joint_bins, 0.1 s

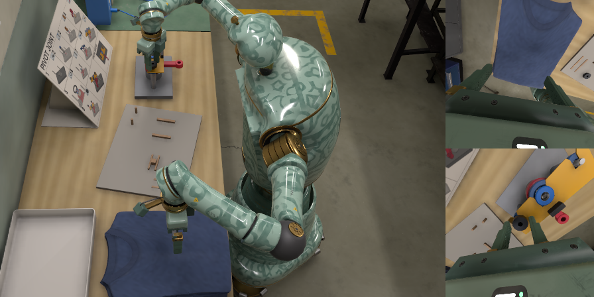R joints 114 68 -84 121 -125 125 48, 450 -312 941, 1 -1 -100, -62 -78 0, 38. L joints 151 76 -112 108 161 -139 86, 438 415 1024, 0 0 -100, 0 -100 0, 110. Torso joints 191. Base. Camera 500 1082 2164, -15 -62 -77, -99 15 7

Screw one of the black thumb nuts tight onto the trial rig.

131 128 124 128 130 126 87 89 128 128 128 128 128 128 128 255 128 128 128 128
